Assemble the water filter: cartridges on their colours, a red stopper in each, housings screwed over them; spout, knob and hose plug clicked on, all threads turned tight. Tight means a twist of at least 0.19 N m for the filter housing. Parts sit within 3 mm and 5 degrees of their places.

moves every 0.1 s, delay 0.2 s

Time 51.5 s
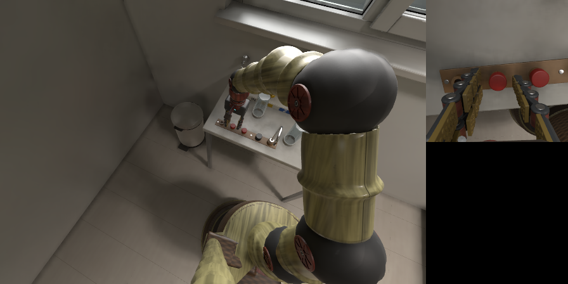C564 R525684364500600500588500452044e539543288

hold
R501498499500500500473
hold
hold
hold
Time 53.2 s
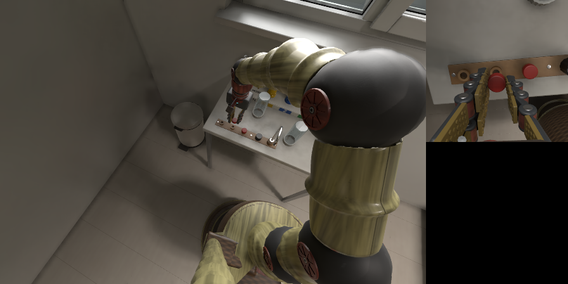C564 R527670365500600500588500452023e541538281

R548458523
R553465525
R556472526
R558476527
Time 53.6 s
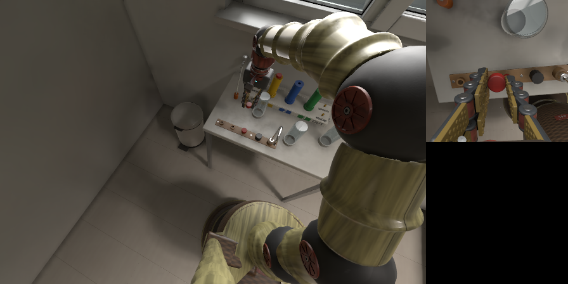C564 R545648374499600500588500452023e549535279

R559481527
R560483527
R561486528
R561489528
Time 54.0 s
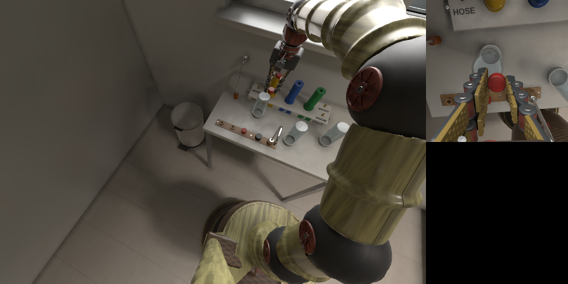C564 R568639385499600500588500452023e557538287

R558495527
R552501524
R539507518
R523511509
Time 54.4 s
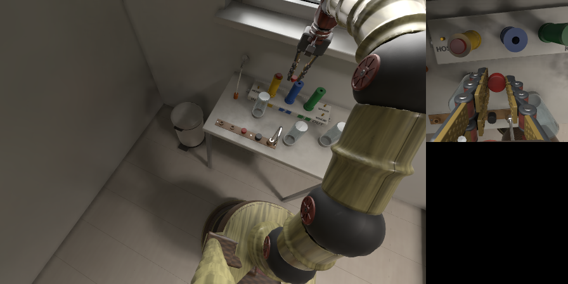C564 R590636395499600499588500452023e564543295

R509510503
hold
R500500499
hold
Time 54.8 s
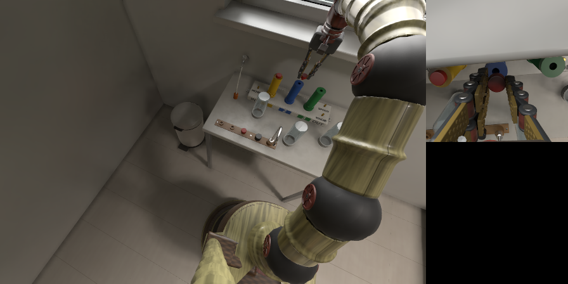C564 R601640400500600500588500452023e569549301

hold
hold
R500505499
R500511500
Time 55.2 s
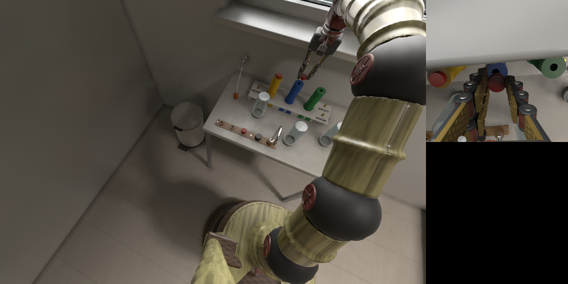C564 R601640400500600500588500452023e569549301

R500516500
R500516500
R500514499
R500511498
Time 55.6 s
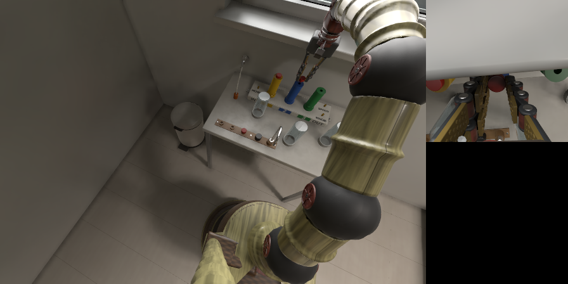C564 R601644401500600500588500452023e570550303

R500505499
hold
hold
R500500499500500500520
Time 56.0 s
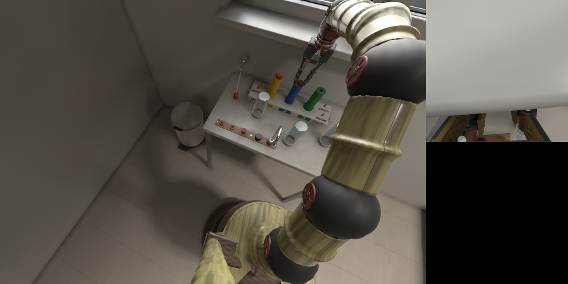C564 R600649401500600500588500452023e570551304

hold
hold
R501499498
R501498498
hold
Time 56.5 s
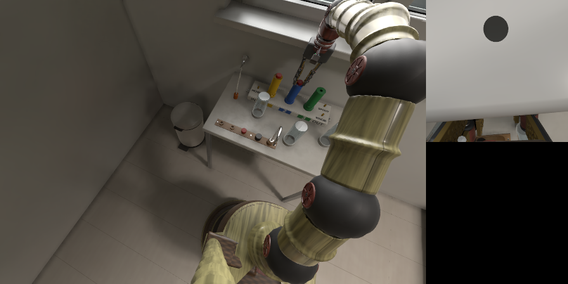C564 R600650401500600500588500452033e570551304

hold
hold
R499494498
R497488497
R488482490
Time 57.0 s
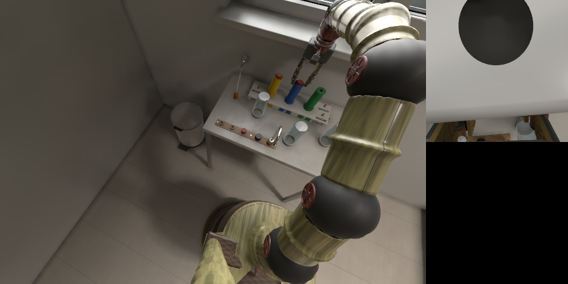C564 R600650401500600500588500452044e570551304

R475481481
R461483471
R451490465
R446496461
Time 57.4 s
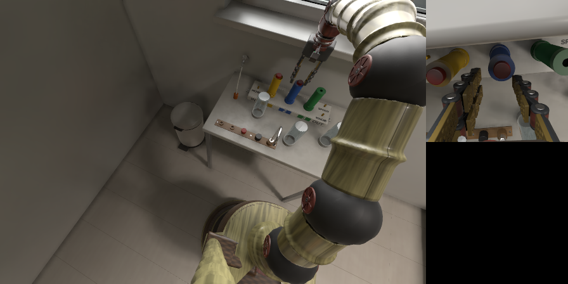C564 R595645397500600500588500452044e566547298

R446501461
R447505461
R447509462
R448514463
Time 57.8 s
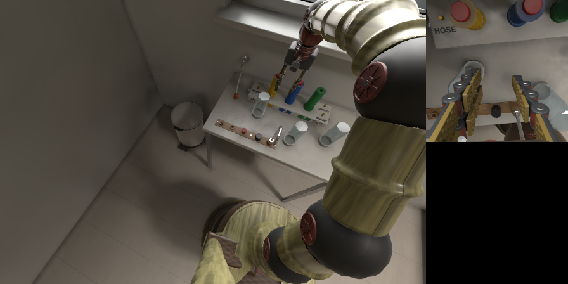C564 R571643381501600500588499452044e555536281

R450521464
R455531467500500502500
R461542471
R470548478
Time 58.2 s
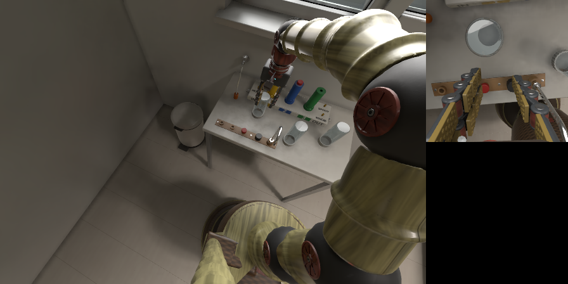C564 R553649368501600500588499452044e550533274

R480550486
R490543492
R497530496
R500515498
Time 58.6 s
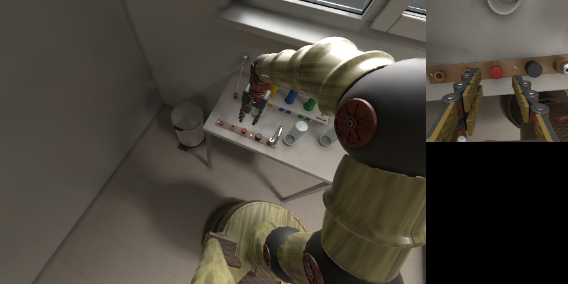C564 R539668359500600500588500452044e546536275

hold
R500499499
hold
hold
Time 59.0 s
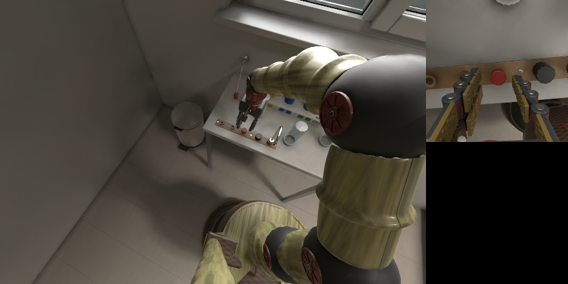C564 R538677358500600500588500452044e545538279

hold
R501506498
R501513497
R501518497
R501516498
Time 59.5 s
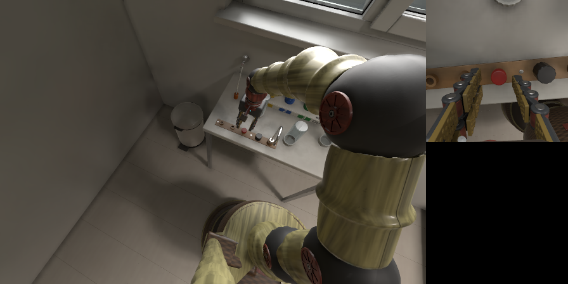C564 R538678358500600500588500452044e545539280

R501510498
hold
hold
hold
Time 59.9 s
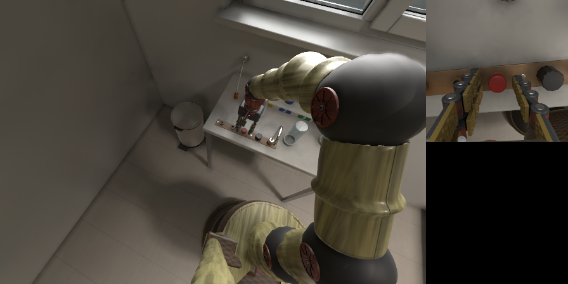C564 R539685358500600500588500452044e545541283

hold
R500498499500500500474
hold
hold
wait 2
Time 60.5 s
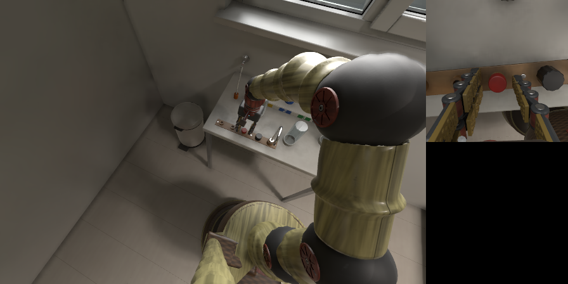C564 R538684358500600500588500452044e545541283

hold
hold
hold
R501499499500500500493
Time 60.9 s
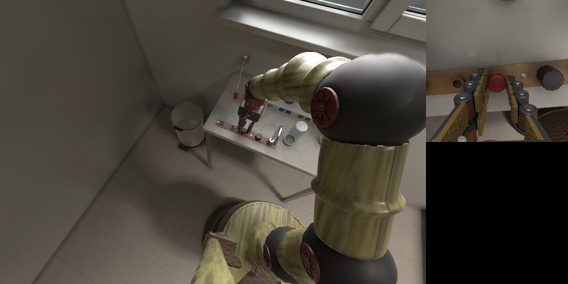C564 R538684358500600500588500452024e545541283

hold
R501494499
R501487499
R502474500
R505460501
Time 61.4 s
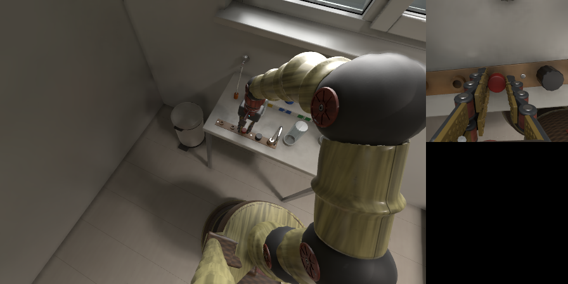C564 R539684358500600500588500452023e545541283

R513448504
R525442509
R537446513
R547453517
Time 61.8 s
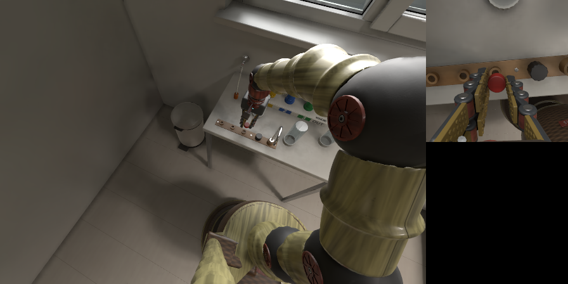C564 R541670359500600501588501452023e547536275

R554463520
R559470522
R562477523
R564481523
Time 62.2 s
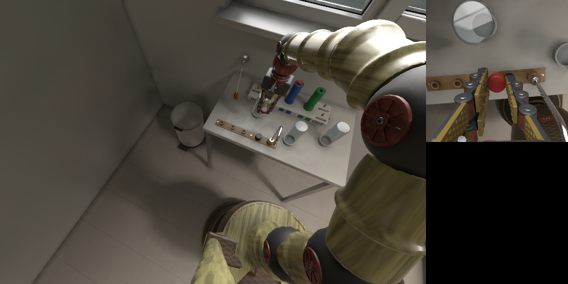C564 R558650365499600500588501452023e552533272

R564485524
R565487524
R565489524
R565490523
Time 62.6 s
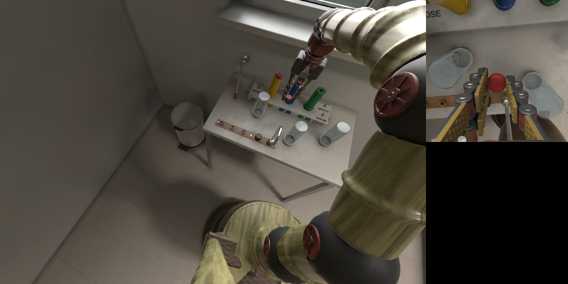C564 R583642375499600500588501452023e560535280

R562493522
R558496521
R546500517
R530504510
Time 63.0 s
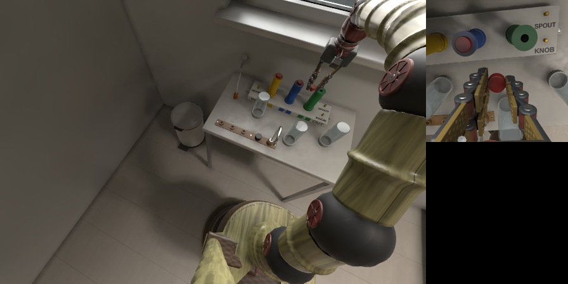C564 R612639386499600500588501452023e574544293

R514505504
R505502501
hold
hold
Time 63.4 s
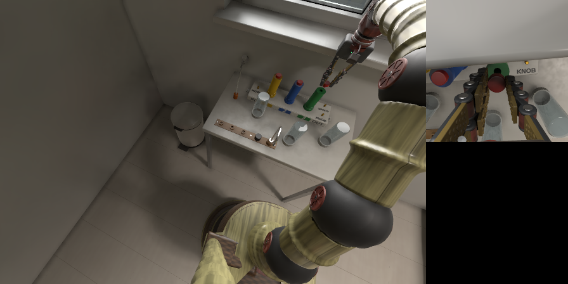C564 R623640389499600500588501452023e578548296

R499499499
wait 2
R498498499
hold
R499499499
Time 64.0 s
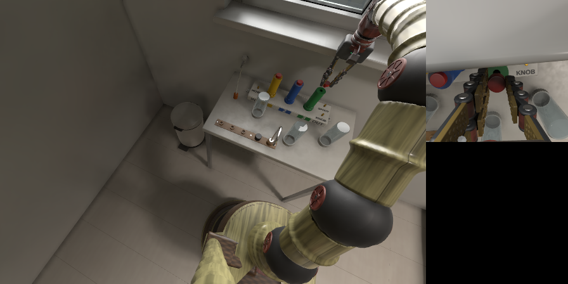C564 R623640390500600500588500452023e578548297

hold
hold
R501505499
R501511499
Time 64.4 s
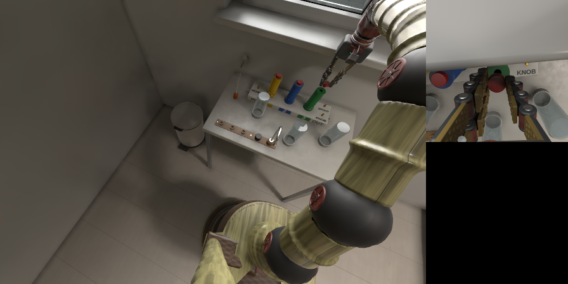C564 R623641390500600500588500452023e578548297

R501516498
R501515499
R500514499
R500511499
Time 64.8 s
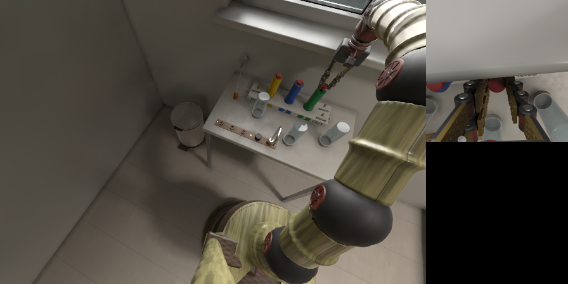C564 R623645390500600500588500452023e579549298

hold
R500500499
hold
hold
